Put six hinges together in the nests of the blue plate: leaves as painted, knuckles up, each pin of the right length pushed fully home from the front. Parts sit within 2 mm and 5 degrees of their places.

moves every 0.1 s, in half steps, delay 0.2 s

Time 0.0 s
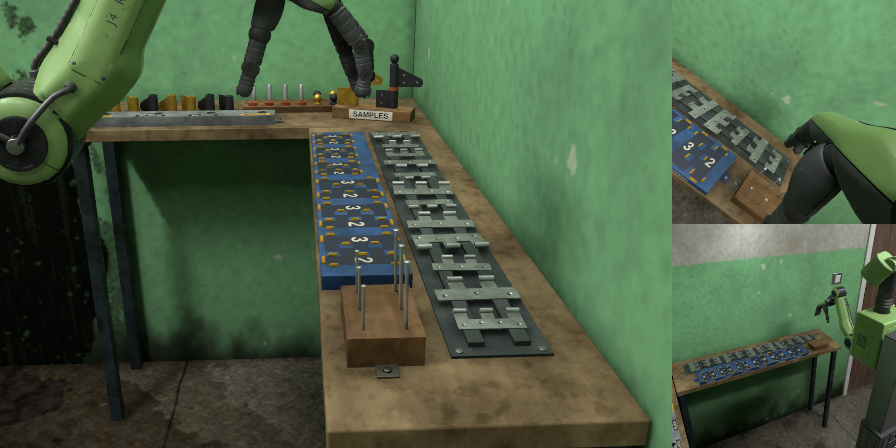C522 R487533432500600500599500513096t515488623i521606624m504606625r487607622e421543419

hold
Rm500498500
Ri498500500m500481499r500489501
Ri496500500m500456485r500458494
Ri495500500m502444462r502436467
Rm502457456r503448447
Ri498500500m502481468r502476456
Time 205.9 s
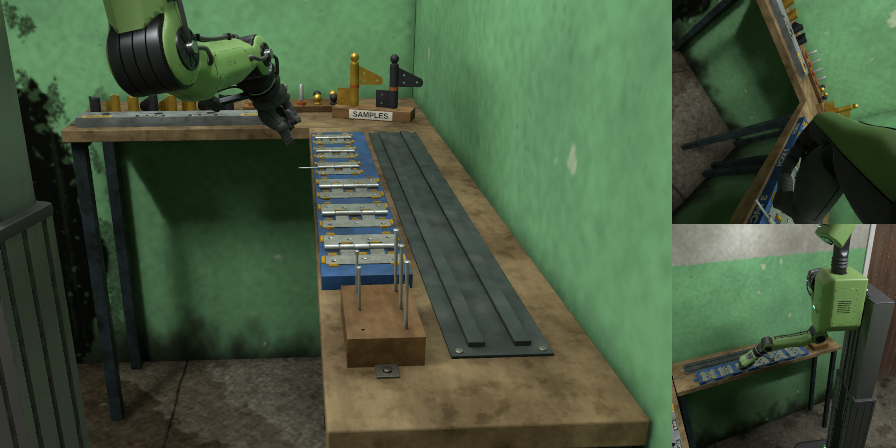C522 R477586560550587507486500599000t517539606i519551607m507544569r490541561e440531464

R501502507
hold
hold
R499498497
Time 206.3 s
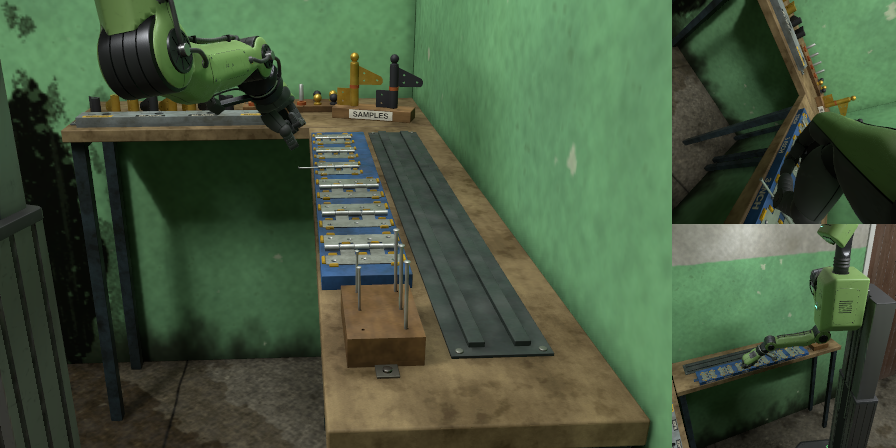C522 R478586559550587506487500599000t517539606i519551607m507544569r490541561e439531463

hold
hold
hold
R499510502
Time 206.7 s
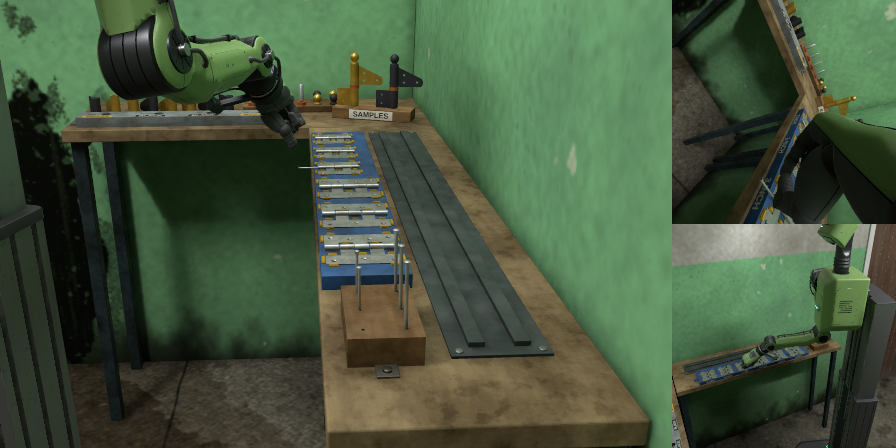C522 R477586559550587507487500599000t517539606i519551607m507544568r490541561e439531463

R496518500500498500500
R493528501t500503499
R494534503500498500500
R496532503t500502499
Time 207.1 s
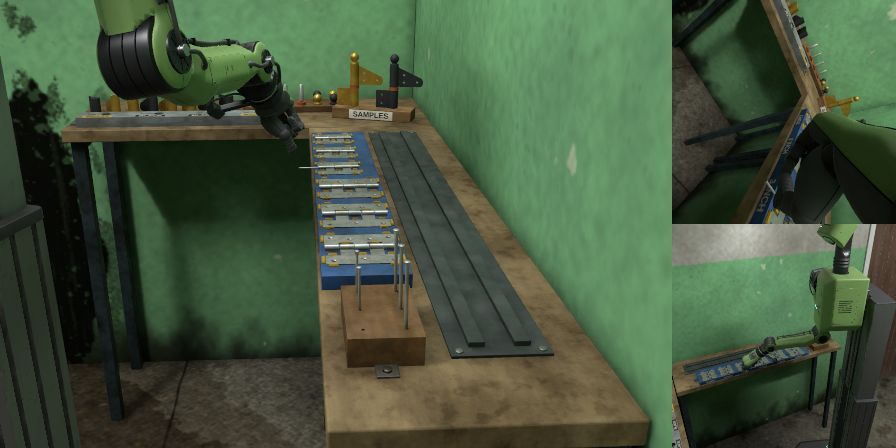C522 R477590559550587507486500599000t517539606i519551607m507544569r490541561e438531464

R502524501
R504518500
R509512500
R513506500500502500500
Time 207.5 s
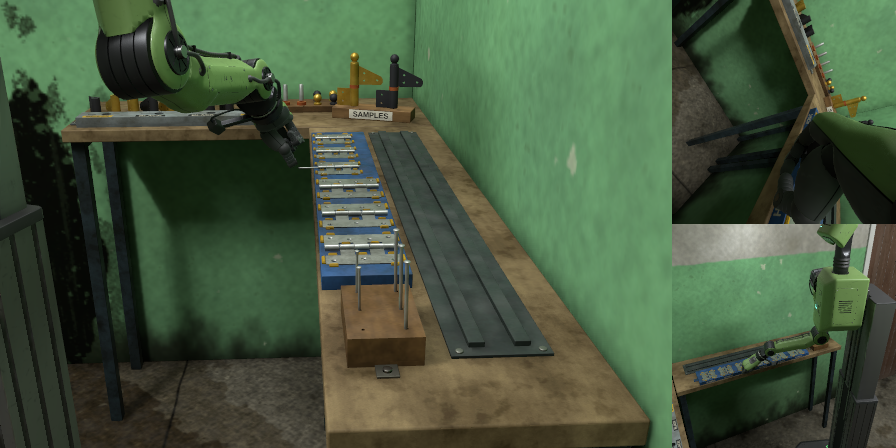C522 R477596560549587507486500599000t517540606i519551607m507544569r490541561e438532466

R518502500500504500500
R521500502500506500500
R526498502500506500500
R527498500500506500500
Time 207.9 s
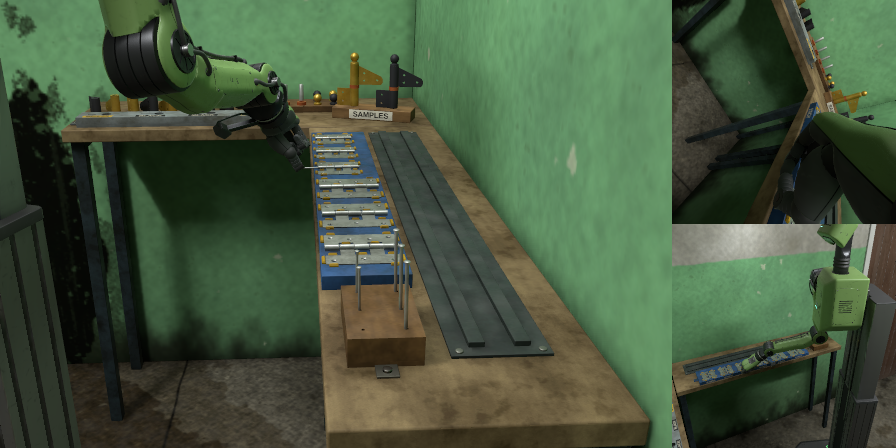C522 R481596560550587506488500599000t517540606i519551607m507544569r490541561e440532467

R527498500500506500500
R521498502t501501499
R515500501500502500500
R509500500500502500500
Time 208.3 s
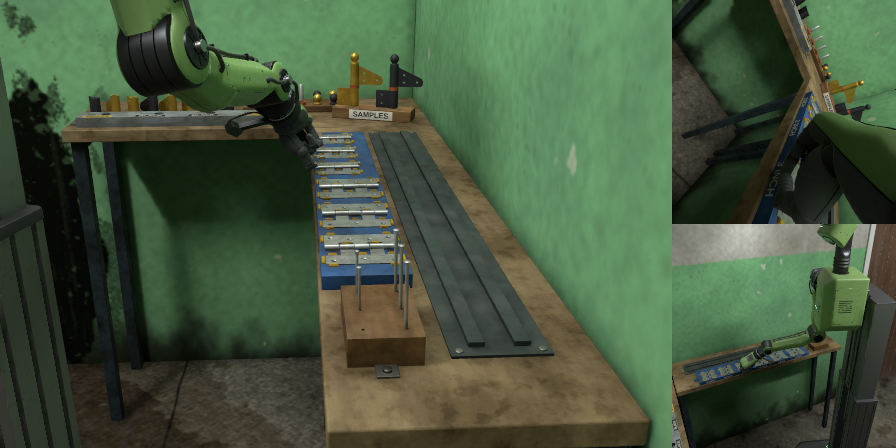C522 R486596560550587504492500600000t517539606i519551607m507544569r490541561e444531468

R507500499
hold
Ri500499500
R500500500
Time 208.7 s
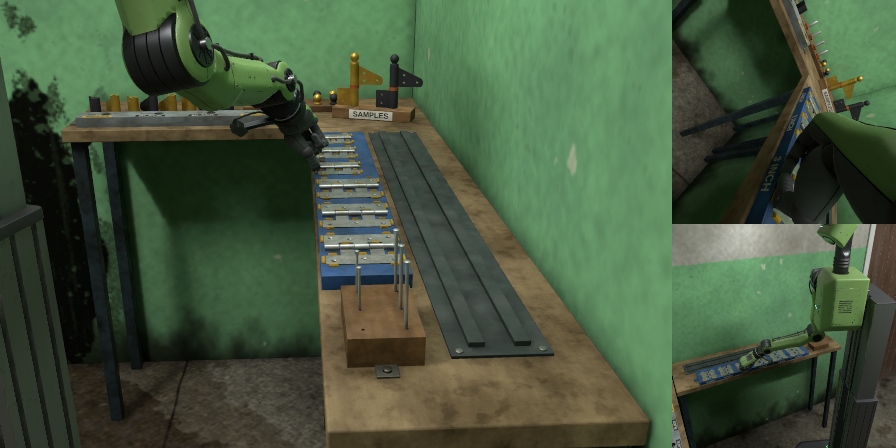C522 R488596560550587504493500600000t518539606i519551607m507544568r490541561e445531469

hold
hold
R496500500
R491498500500498500500
R485488499
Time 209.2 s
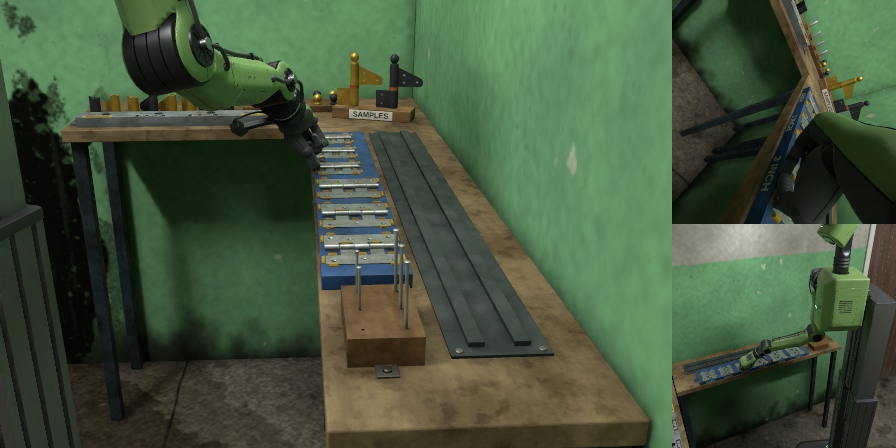C522 R487596560550587504493500600000t518539606i519551607m507544568r490541561e445531469

R484478496500496500500
R497472480502494492500t500499500i500502500m500500501r500500501
R514472460506488485500t500495500i499508500m500499503r500499503
R533478429510478476500t500492501i499512500m500500505r500499505
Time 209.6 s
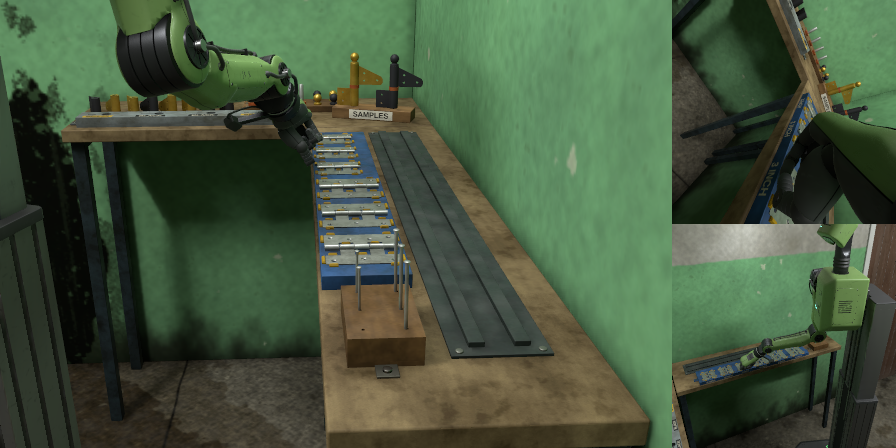C522 R485592558552586506490499599000t518539606i519551608m507544569r490541561e444530465

R550484404516468470500m500500505
R557484390518460466500t500495501m500500502
R556484389515452467500t500498500i499502500m500500501
R553482390512448472500
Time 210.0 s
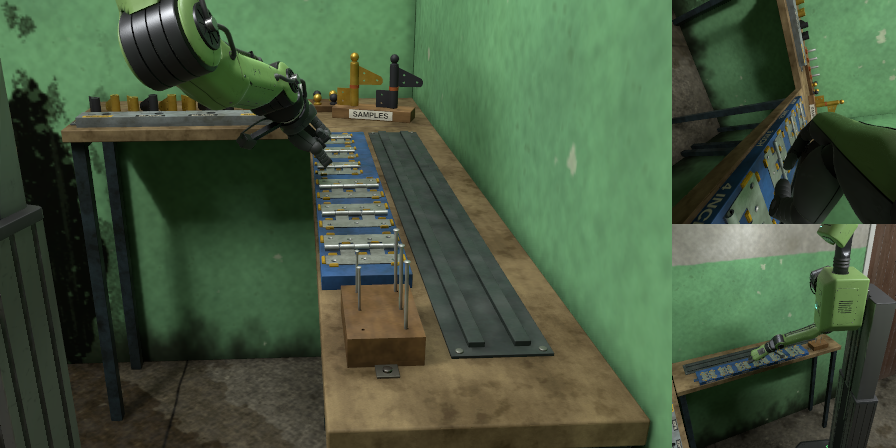C522 R495587540565571527467494594007t518531606i518563608m507543574r490540566e454520442

R552480392510448476500
R554478393506448480500
R552474392505452482500
R550470391504456484500
